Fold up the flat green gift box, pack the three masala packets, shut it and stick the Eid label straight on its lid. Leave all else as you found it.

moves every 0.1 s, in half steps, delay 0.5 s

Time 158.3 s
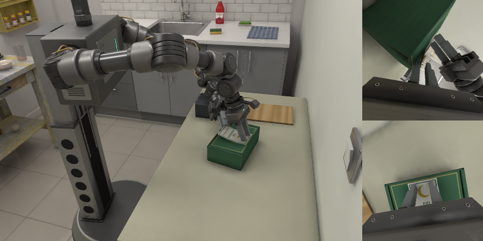C532 R556664471530594483451500413030e490570452 L539660486512526404535409480013e507622611

Re502520492 L533476568500532500500
R494498504 L531476569500534500500
R484486509 L529476565500532500500
R467484519 L520482541502522500500
R453496526 L505492514
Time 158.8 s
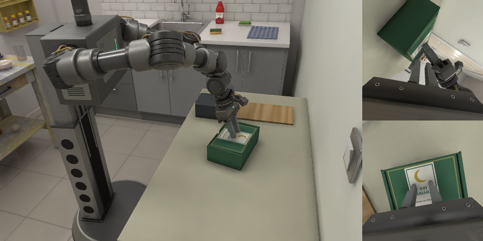C532 R548664476530594483451500413030e489570450 L544653503493526404530408474013e509613618

R463510518 L496500500500502500500
R484520507
R498520502
R502512500
hold
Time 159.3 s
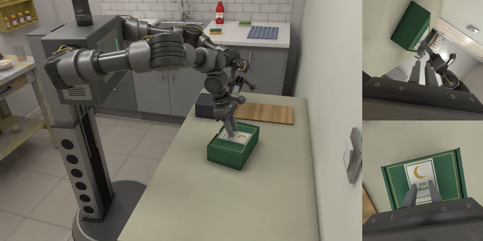C532 R543663478530594483451500413030e489568448 L551648518470526408523409467013e511606614

hold
hold
R498470494500500500540 L502500500500500500540
R491432486 L502500500500500500540
R472426461 L500498500500500500540
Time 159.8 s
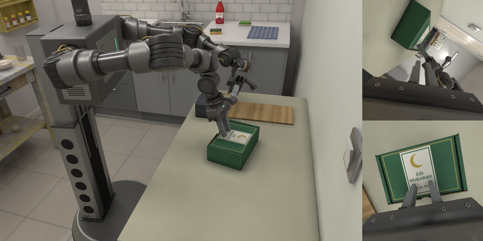C532 R540665480530594483451500413030e489570448 L550648518470526408523409467013e511606614

R451446438 L498498500500500500540
R443464423 L498498498500500500530
R444470419e448468418
R445472421e443470421
R445472429
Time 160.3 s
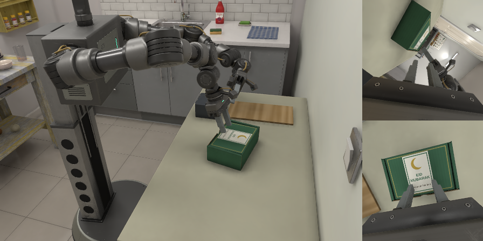C532 R537654476530594483451500413060e485562443 L551648518470526408523409467040e511606614

R464484456
hold
hold
R504500502
hold
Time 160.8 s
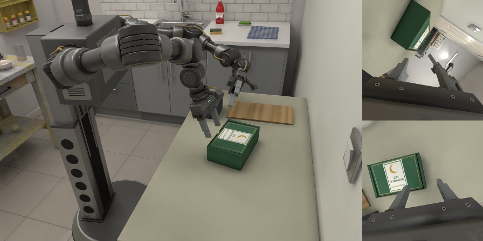C532 R522646456531594483451500413070e471555422 L551648518470526408523409467070e511606614

hold
R498498500 L496498498
R498498500 L494498500
R498498502
hold
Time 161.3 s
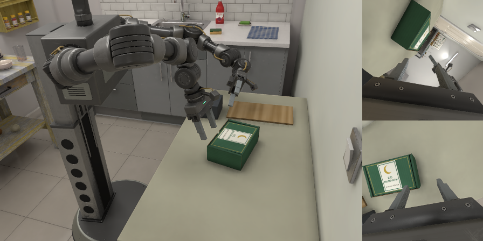C532 R520645454530594483451500413070e470555420 L551648518470526408523409467070e511606614

hold
hold
hold
hold
hold
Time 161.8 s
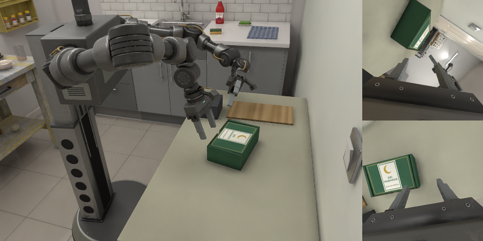C532 R520645454530594483451500413070e470554420 L550648518470526408523409467070e511606615

hold
hold
hold
hold
hold
hold
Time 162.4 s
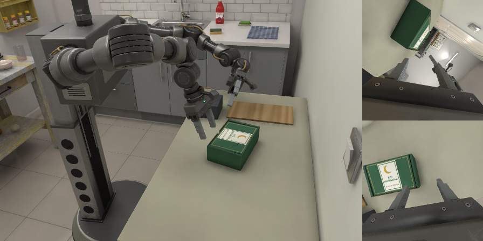C532 R520645454530594483451500413070e470554420 L550648518470526408523409467070e511606615

hold
hold
hold
hold
hold
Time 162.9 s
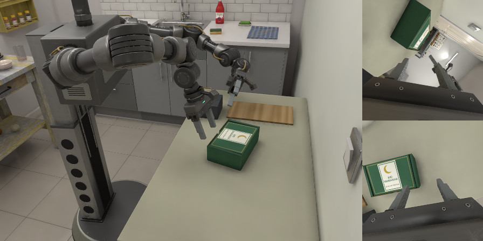C532 R520645454530594483451500413070e470554420 L550648518470526408523409467070e511606615

done
